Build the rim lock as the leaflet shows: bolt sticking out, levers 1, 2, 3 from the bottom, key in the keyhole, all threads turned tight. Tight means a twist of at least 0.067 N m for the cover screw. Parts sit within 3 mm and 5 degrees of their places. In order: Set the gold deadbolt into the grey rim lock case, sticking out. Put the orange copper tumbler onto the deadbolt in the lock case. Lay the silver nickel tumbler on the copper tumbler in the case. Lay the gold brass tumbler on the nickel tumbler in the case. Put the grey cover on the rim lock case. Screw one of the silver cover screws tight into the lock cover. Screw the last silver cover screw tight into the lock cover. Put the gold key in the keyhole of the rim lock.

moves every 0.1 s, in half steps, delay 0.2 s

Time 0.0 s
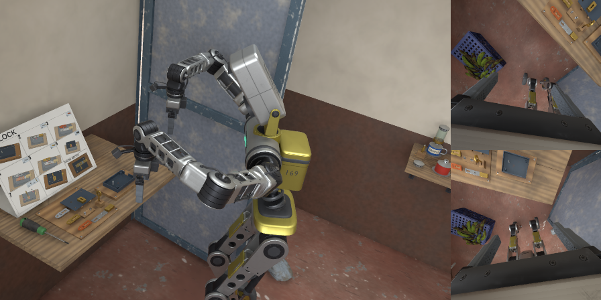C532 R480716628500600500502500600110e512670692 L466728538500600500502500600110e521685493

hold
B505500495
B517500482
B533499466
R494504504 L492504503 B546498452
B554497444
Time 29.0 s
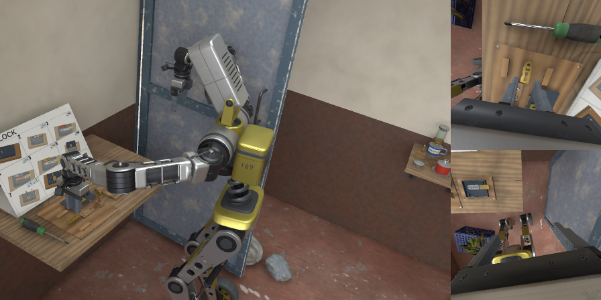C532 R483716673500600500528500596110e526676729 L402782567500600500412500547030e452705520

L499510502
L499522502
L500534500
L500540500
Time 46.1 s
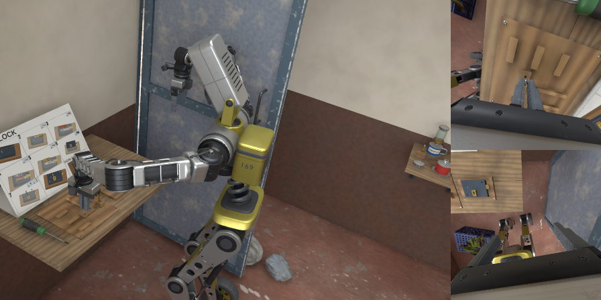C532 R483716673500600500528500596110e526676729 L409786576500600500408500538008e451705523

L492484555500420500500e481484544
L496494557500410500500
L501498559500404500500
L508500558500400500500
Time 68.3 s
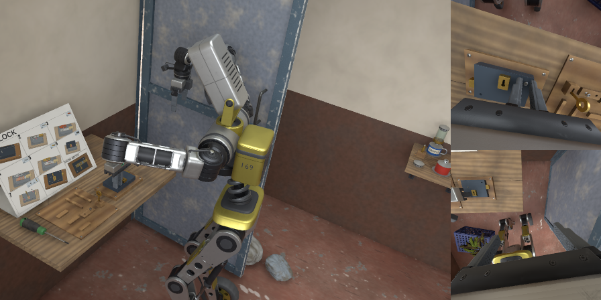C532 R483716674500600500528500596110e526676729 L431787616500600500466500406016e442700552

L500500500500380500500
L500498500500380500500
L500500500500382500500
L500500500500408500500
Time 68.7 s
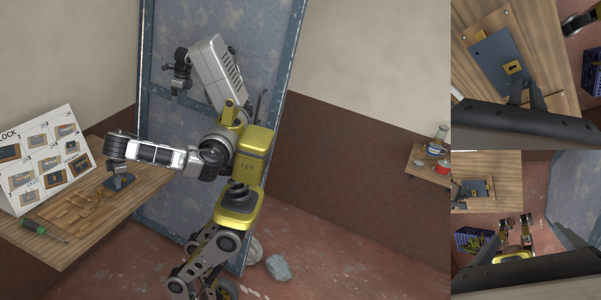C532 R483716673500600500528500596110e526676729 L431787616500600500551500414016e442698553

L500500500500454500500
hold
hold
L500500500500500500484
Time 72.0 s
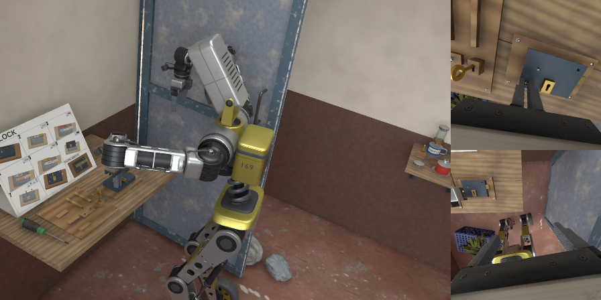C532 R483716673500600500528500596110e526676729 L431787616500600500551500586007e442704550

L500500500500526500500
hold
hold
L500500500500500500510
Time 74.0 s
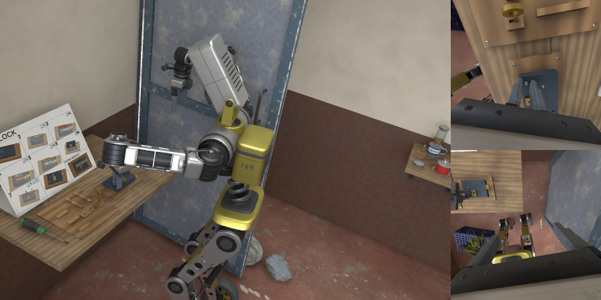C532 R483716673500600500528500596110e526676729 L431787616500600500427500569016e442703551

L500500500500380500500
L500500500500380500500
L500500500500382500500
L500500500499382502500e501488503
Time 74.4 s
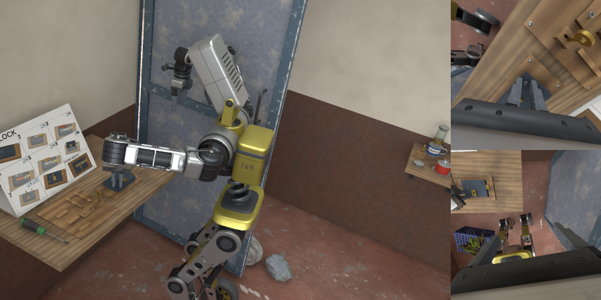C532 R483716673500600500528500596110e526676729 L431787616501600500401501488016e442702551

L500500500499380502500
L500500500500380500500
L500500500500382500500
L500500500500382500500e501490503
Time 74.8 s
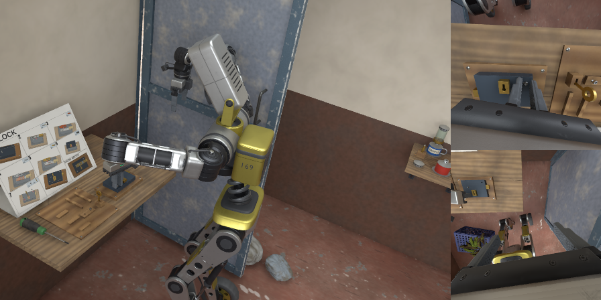C532 R483716673500600500528500596110e526676729 L431787616500600500446500416016e442700552

L500500500500380500500
L500500500500380500500
L500500500500382500500e501488507
L500500500500390500500
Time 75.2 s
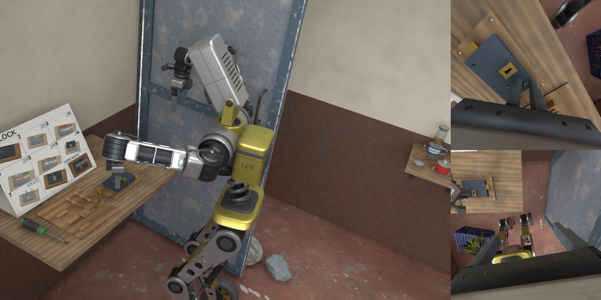C532 R483716673500600500528500596110e526676729 L431787616500600500531500405016e442699553

L500500500500430500500
L500500500500474500500
hold
L500500500500500500500
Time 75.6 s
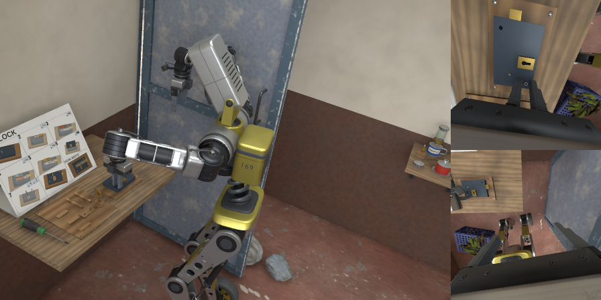C532 R483716673500600500528500596110e526676729 L431787616500600500587500450016e442697554

L500500500500500500484
hold
hold
hold
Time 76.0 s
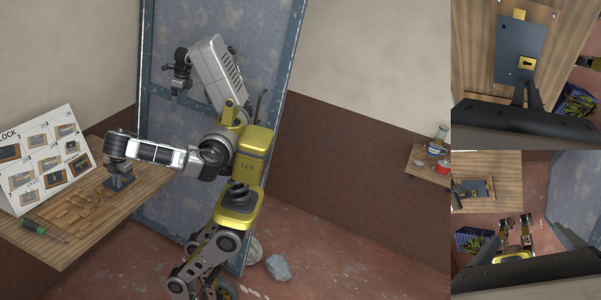C532 R483716673500600500528500596110e526676729 L431787616500600500588500452008e442697554

L500500500500508500500
L500500500500546500500
L500500500500588500500
L500500500500608500500
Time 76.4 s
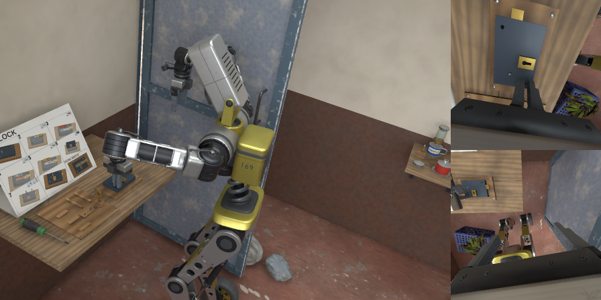C532 R483716673500600500528500596110e526676729 L431787616500600500585500447008e442697554

L500500500500612500500
L500500500500612500500e500504496
L500500500500614500500
L500500500500614500500
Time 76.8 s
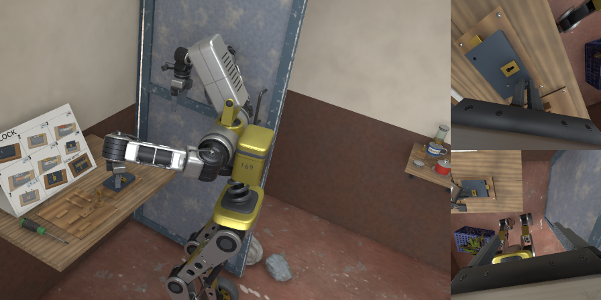C532 R483716673500600500528500596110e526676729 L431787616500600500522500402008e442699552

L500500500500612500500
L500500500500612500500e500502500
L500500500500612500500
L500500500500612500500
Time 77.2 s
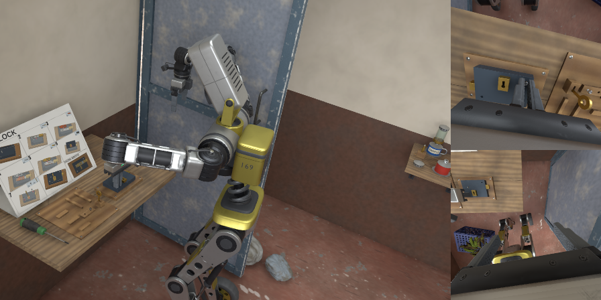C532 R483716673500600500528500596110e526676729 L431787616500600500442500418008e442701552

L500500500500614500500
L500500500500614500500
L500500500500612500500
L500500500500612500500e500500500
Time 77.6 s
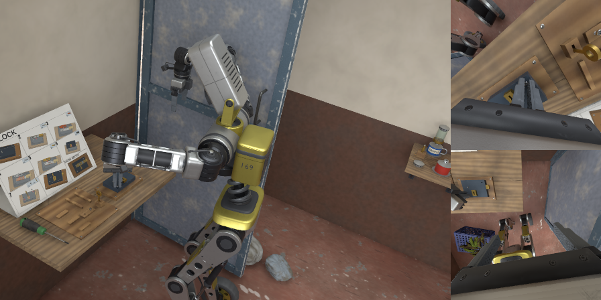C532 R483716673500600500528500596110e526676729 L431787616500600500401500488008e442702551

L500500500500612500500
L500500500500612500500
L500500500500614500500
L500500500500614500500
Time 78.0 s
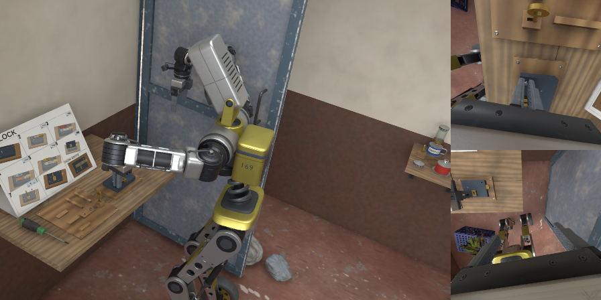C532 R483716673500600500528500596110e526676729 L431787616500600500424500565008e442703551

L500500500500612500500e500498500
L500500500500612500500
L500500500500612500500
L500500500500604500500
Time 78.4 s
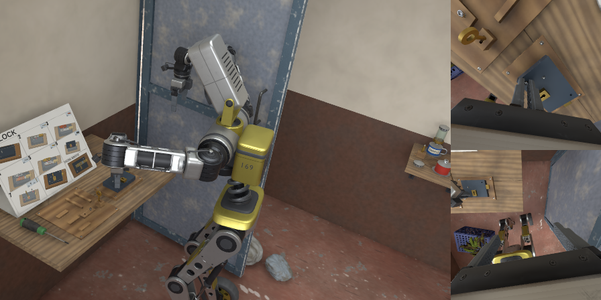C532 R483716673500600500528500596110e526676729 L431787616500600500497500600008e442704550

L500500500500592500500
L500500500499578502500
L500500500499566502500
L500500500500554500500
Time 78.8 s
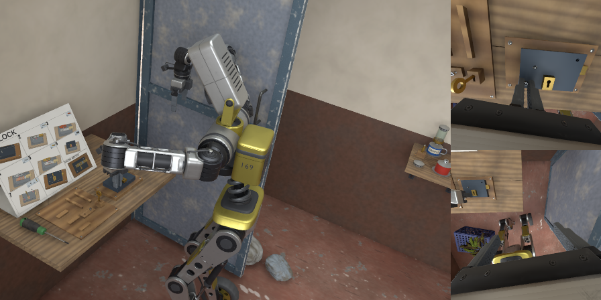C532 R483716673500600500528500596110e526676729 L431787616500600500564500576008e442705550

L500500500500542500500
L500500500500524500500e500496506
hold
hold
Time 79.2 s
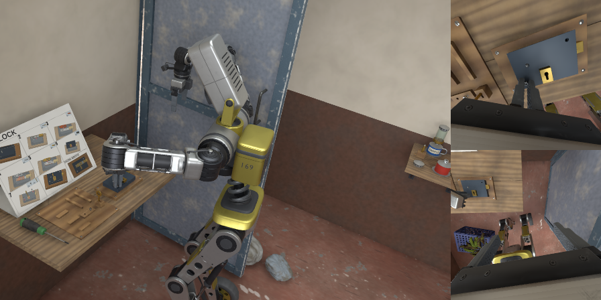C532 R483716673500600500528500596110e526676729 L431787616500600500587500549008e442705550

hold
L500500500500500500511
hold
hold
hold
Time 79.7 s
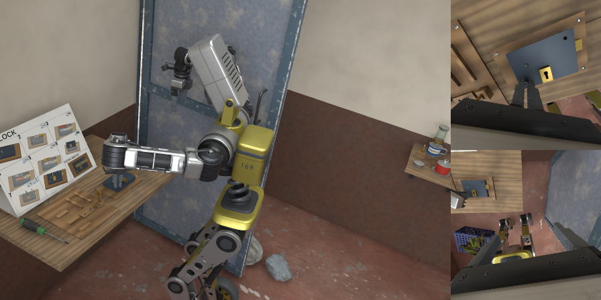C532 R483716673500600500528500596110e526676729 L431787616500600500588500547012e442705550

L500494500
L500486500
L500474500500496500500
L499464497500492500500
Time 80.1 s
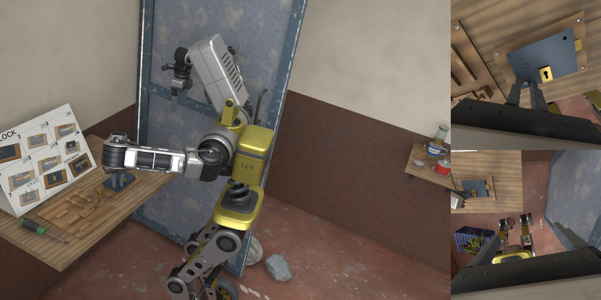C532 R483716673500600500528500596110e526676729 L431787616500600500588500547019e442704550

L494458489500480500500
L490456478500462500500
L483462469500448500500
L478472460501438498500
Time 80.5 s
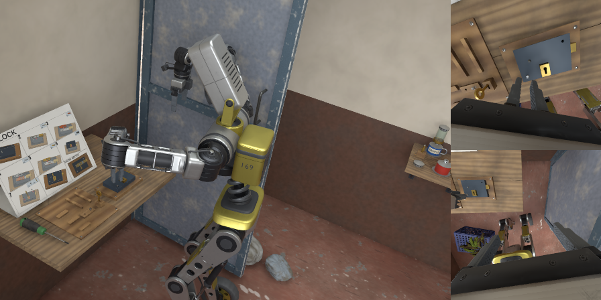C532 R483716673500600500528500596110e526676729 L430779614499600500582500557019e443701548

L474484454500430500500e511484463
L474490450500424500500
L475496450500420500500
L474500450500418500500
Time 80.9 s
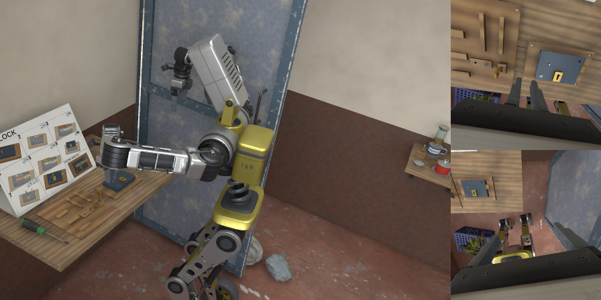C532 R482716673500600500528500596110e526676729 L426773605499600500546500589019e445697540

L474500450498416499500
L474500450498416499500e512496471
L473502452500418500500e514492473
L473504452500420500500
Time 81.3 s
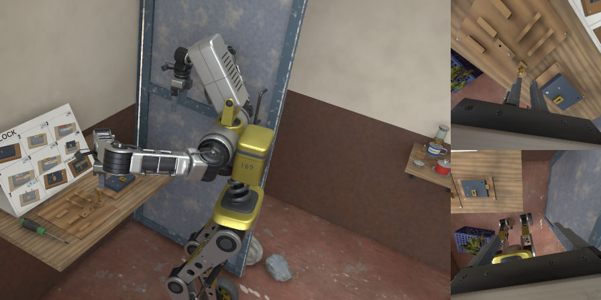C532 R483716673500600500528500596110e526676729 L420773595500600500487500599019e447697532

L476510455500424500500
L480522461500430500500
L484528471500438500500
L492526483500446500500
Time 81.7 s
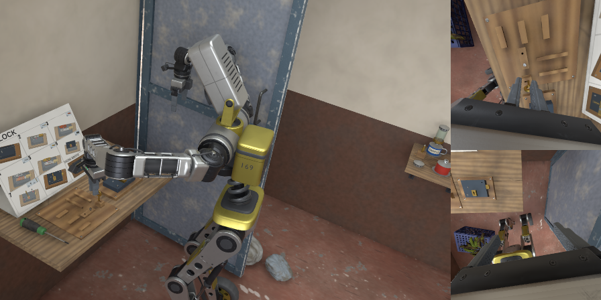C532 R483716673500600500528500596110e526676729 L415775585500600500434500575019e450697527

L497522492500460500500
L499516497500480500500
L500508500499494502500
L502506501
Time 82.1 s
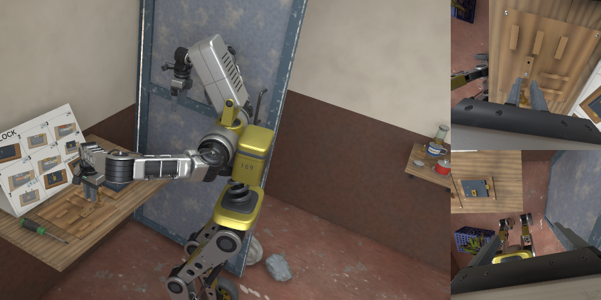C532 R483716673500600500528500596110e526676729 L413780581501600500412500548019e450699525

L500504500500500500500
hold
L499500502
hold
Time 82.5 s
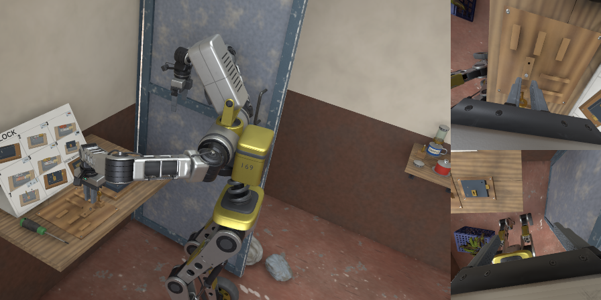C532 R483716673500600500528500596110e526676729 L413781581500600500412500547019e450700525

hold
L500510500
L500522500
L500536500
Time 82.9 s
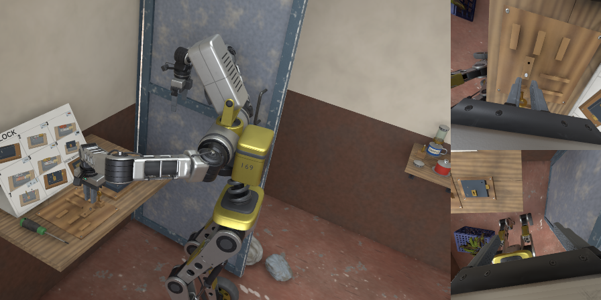C532 R483716673500600500528500596110e526676729 L413781581500600500412500547019e450700526

L500542500
L500538500e493512510
L499526502
L500514500
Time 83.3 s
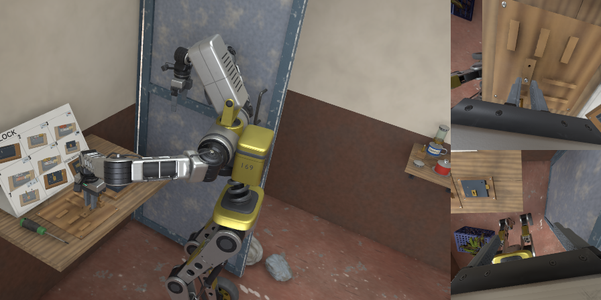C532 R483716673500600500528500596110e526676729 L413789581500600500412500547019e449703527

L500506500
L500502500
hold
hold
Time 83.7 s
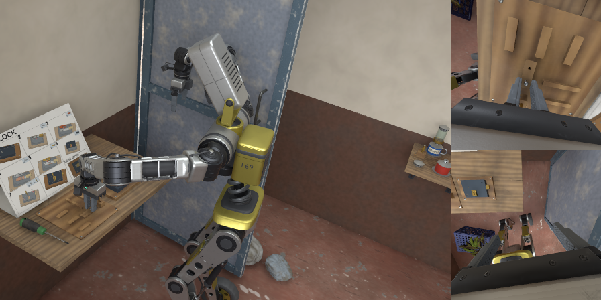C532 R483716673500600500528500596110e526676729 L413792582500600500412500547019e448704528

L500500500500500500481
hold
hold
hold
L500498500
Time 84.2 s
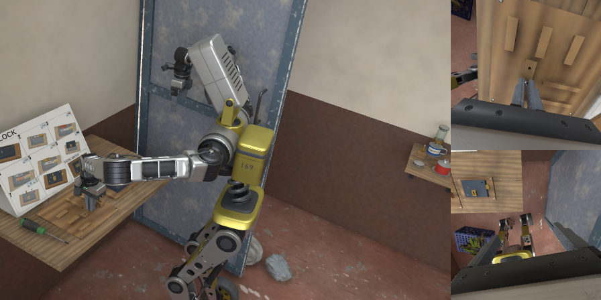C532 R483716673500600500528500596110e526676729 L413792582500600500412500547008e448704528

L500488500
L499476502500498500500
L495460507500488500500
L490452518500474500500
L482460538500454500500
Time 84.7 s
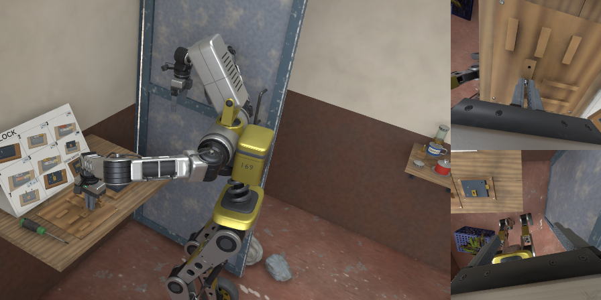C532 R483716673500600500528500596110e526676729 L413790582500600500411500547008e448703528

L476474557500438500500
L476488566500424500500e479488565
L479496569500414500500
L487498573500406500500
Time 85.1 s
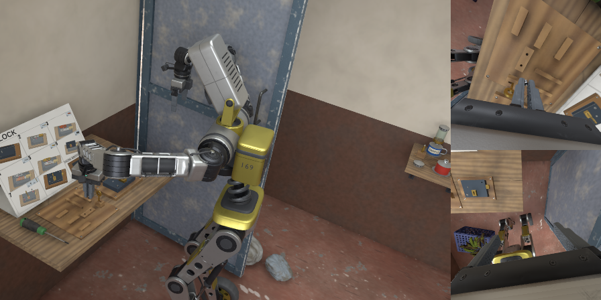C532 R483716673500600500528500596110e526676729 L409781589500600500401500517008e446700533

L494500576500400500500
L503500575499396502500
L513500573499392502500
L522500570501390503500
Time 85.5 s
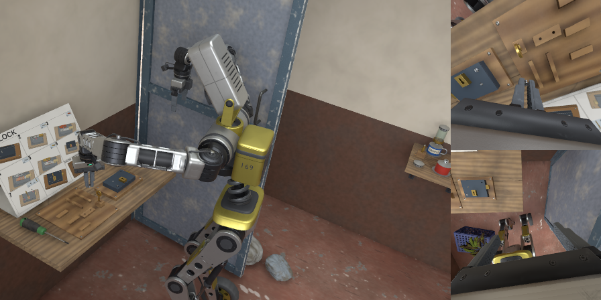C532 R482716673500600500528500596110e526676729 L406781605501600500413501451008e443699549

L528500568502388501500e502486557
L535500565500390500500
L541500563500392500500
L547500559500398500500
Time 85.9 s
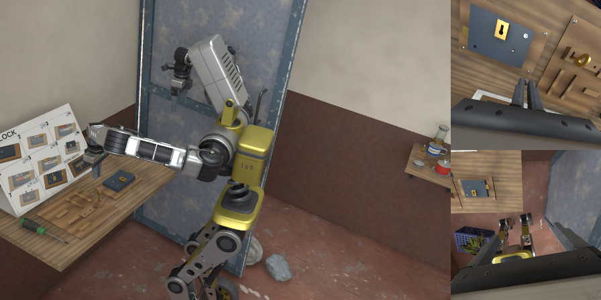C532 R483716673500600500528500596110e526676729 L411781620500600500476500403008e442698562

L548500555500402500500
L550500552501410498500
L548502546500418500500
L540506534500428500500
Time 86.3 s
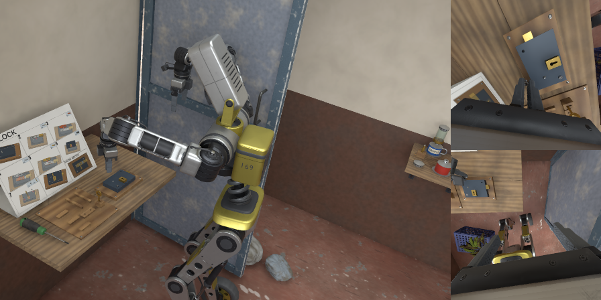C532 R483716673500600500528500596110e526676729 L420781633500600500550500413008e444694573

L529508523500440500500
L516508513503462499500
L508508506
L504508502500498500500
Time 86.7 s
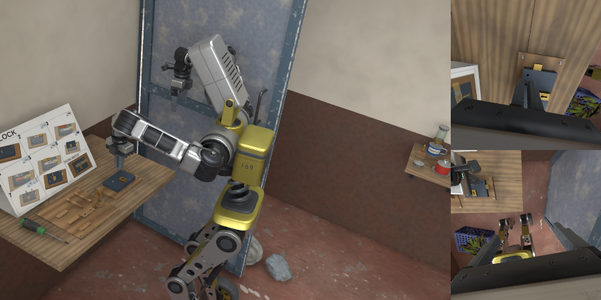C532 R483716673500600500528500596110e526676729 L429782641500600500587500451008e447692580

L500508500
hold
hold
hold
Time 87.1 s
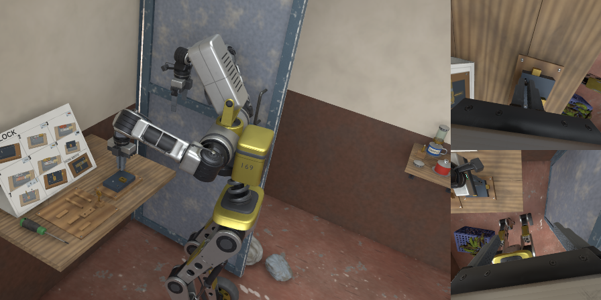C532 R483716673500600500528500596110e526676729 L430784641500600500590500456008e447693581

L500502500
L500504500
L500508500
L498508499
L500510500
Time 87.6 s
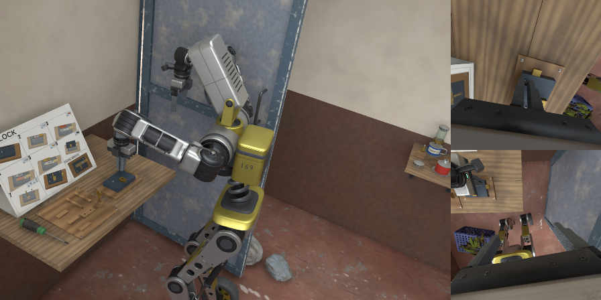C532 R483716673500600500528500596110e526676729 L430784641500600500590500456008e447693581

L500510500
L500510500
L500508500
L500506500
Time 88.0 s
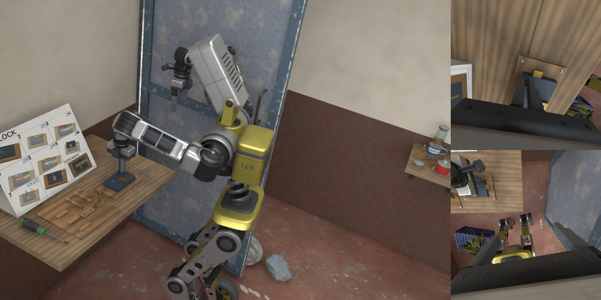C532 R483716673500600500528500596110e526676729 L429786641500600500590500456008e447694582

hold
hold
L500500500500548500500e498504499
L500500500500596500500
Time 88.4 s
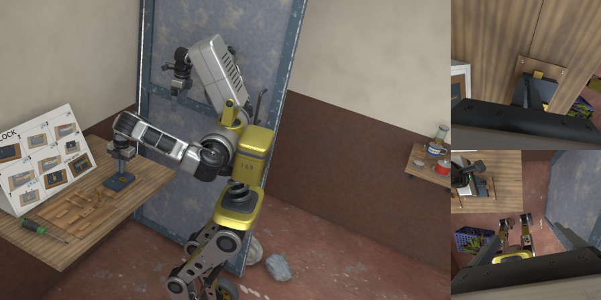C532 R483716673500600500528500596110e526676729 L430787641500600500590500456008e446695582

L500500500500616500500
L500500500500618500500
L500500500500620500500
L500500500500620500500
